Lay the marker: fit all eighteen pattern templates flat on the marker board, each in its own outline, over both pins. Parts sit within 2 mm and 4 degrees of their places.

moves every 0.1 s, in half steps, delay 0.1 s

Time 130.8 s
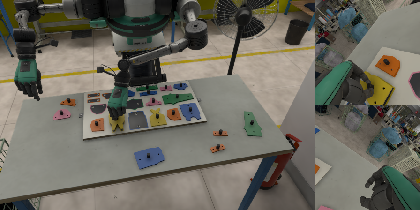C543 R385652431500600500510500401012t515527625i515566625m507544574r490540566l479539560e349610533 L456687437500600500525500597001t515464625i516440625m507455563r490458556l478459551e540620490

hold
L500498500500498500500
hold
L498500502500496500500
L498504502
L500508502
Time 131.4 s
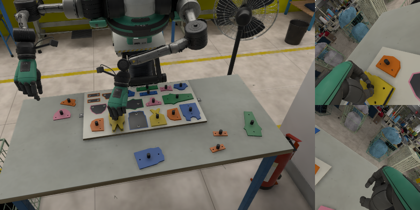C543 R385652431500600500510500401012t515527625i515566625m507544574r490540566l479539560e349610533 L456687437500600500523500597001t515464625i516440625m507455563r490458556l478459551e540620490

L500510500
L500512500
L500512500
L500508502
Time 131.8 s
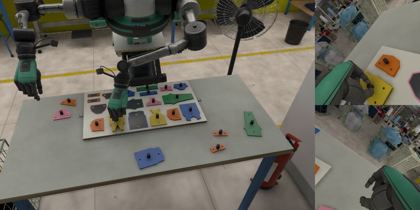C543 R385652431500600500510500401012t515527625i515566625m507544574r490540566l479539560e349610533 L456690437500600500522500597001t515464625i516440625m507455563r490458556l478459551e539622490

hold
hold
L500502500t501494498i500506498
L500504500t500499500i500501500
Lt500501500i500499500
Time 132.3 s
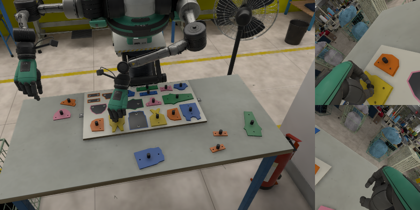C543 R385652431500600500510500401012t515527625i515566625m507544574r490540566l479539560e349610533 L456691437500600499523500597002t515465625i516440625m507455563r490458556l478459551e539622490

Lt500501500i500498500
Lt500502500i500498500
L502496500t500503500i500497500
L502476500t500507500i500494500m500500502r500501502l500501501
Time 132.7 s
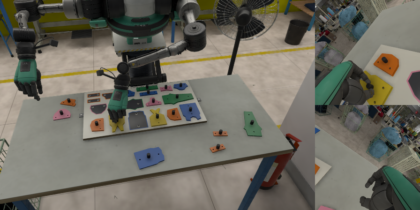C543 R385652431500600500510500401012t515527625i515566625m507544574r490540566l479539560e349610533 L456691437500600500523500597006t515467625i516438626m507455563r490458556l478459551e539622490

L502456498i499497500m500503504r500501504l500501503e506474497
L509452489t500504500m500501507l501503504e508470497
L521460472500498500500m499500506r500501506l501501505
L545478443500496500500
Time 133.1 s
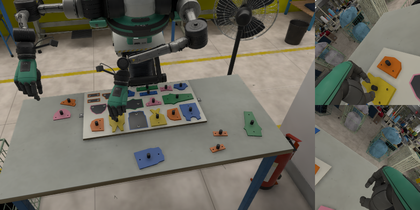C543 R385652431500600500510500401012t515527625i515566625m507544574r490540566l479539560e349610533 L458683434500600499522500598012t515473625i515434626m507457569r490459561l479461555e541618490

L566492417500496500500m500501503r500500504l500500503
L577498406500496500500m500500502r500500502e516500502
L578498404500496500500m500500502r500500502l500500502e508498501
L576498404500496500500m500499502e498502500
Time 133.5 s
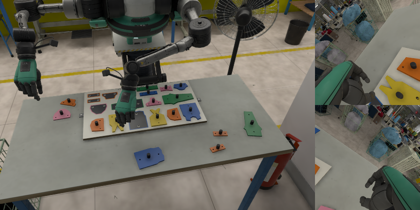C543 R385652431500600500510500401012t515527625i515566625m507544574r490540566l479539560e349610533 L472682416501600500519500598012t515473625i515434626m506457572r490460565l478461558e544617491

L576500404500496500500e488508499
L576500404500496500500e476510499
L573500410498494502500e464512496
L556518432
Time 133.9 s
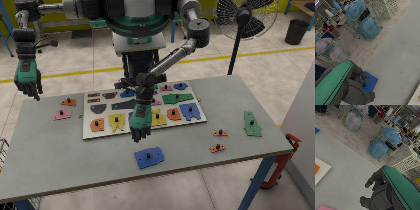C543 R385652431500600500510500401012t515527625i515566625m507544574r490540566l479539560e349610533 L488682397500600501516499599013t515473625i515434626m507456574r490460566l478461559e539619490

L535534456498498500500
L514530480
L503512492
L500502500
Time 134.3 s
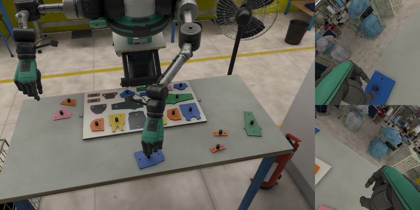C543 R384652431500600500510500401012t515527625i515566625m507544574r490540566l479539560e349610533 L493687391500600500516500599013t515473625i515434626m507456574r490460566l478461559e533623490

hold
L500504502t500496500i500504500
L500520500t500494500i501506500
L500538498t500494500i501506500
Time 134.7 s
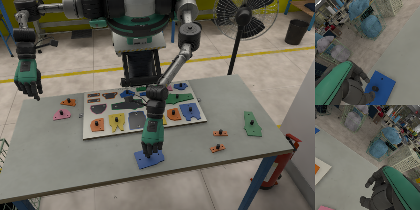C543 R385652431500600500510500401012t515527625i515566625m507544574r490540566l479539560e349610533 L493688391500600500515500599008t515470625i515437626m507456574r490460566l478461559e533624490

L498536498t500494500i501506500
L498522500t500494500i500506500
Lt500498499i500502499
Lt501494498i501506498
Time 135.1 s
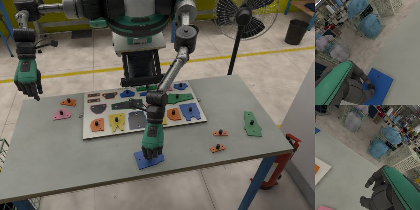C543 R385652431500600500510500401012t515527625i515566625m507544574r490540566l479539560e349610533 L492693391500600500516500599002t515466625i516441627m507456574r490460566l478461559e529626491

L502502500t502490496i502510496m500500497r500500497l501500497
Lt502489496i502511496
Lt501489497i502511496m500500497r500500497
Lm500500497r500500497l501499498
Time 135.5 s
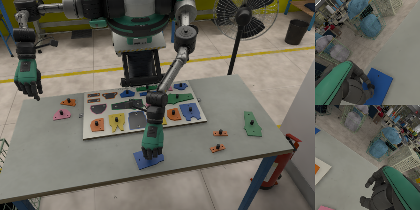C543 R385652431500600500510500401012t515527625i515566625m507544574r490540566l479539560e349610533 L493694391500600500516500599001t515465624i516442625m507456571r490460563l479461556e529626491

L500496500m500500497l501499498
L500474500m500500497r500500497l500500498
L500450502500498500500m500500497r500500497l500500498
L499436512498490500500
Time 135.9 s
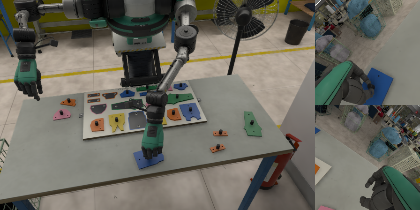C543 R385652431500600500510500401012t515527625i515566625m507544574r490540566l479539560e349610533 L493689391500600500515500599001t515465625i516442625m507456567r490460560l479460554e532624490

L493442527500480500500m500500497r500499497l500499498
L486460551502460500500e540460499
L480480570502442500500m500500497e526464499
L476494582500432500500m500499498r499499499l500499499
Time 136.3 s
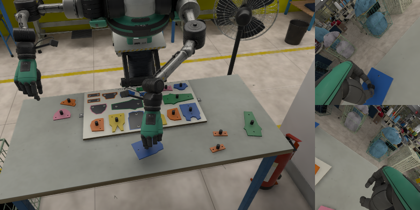C543 R385652431500600500510500401012t515527625i515566625m507544574r490540566l479539560e349610533 L490681400500600500489500599001t515465625i516442625m507456564r490459557l479459552e540617490

L474498584500430500500
L476498584500430500500
L476500586502430500500r500498499e466498496
L474500586502430500500e458514497
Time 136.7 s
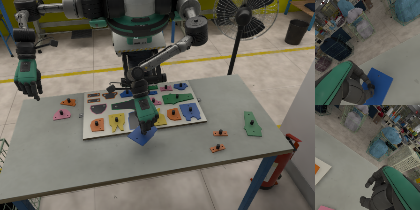C543 R385652431500600500510500401012t515527625i515566625m507544574r490540566l479539560e349610533 L486680415500600499449501586002t515465625i516442625m507455563r490458556l478458551e538616489

L474500586502430498500e454530501
L474502588504430498500e453534503
L474502584504432500500e453528503
L480512564502448500500
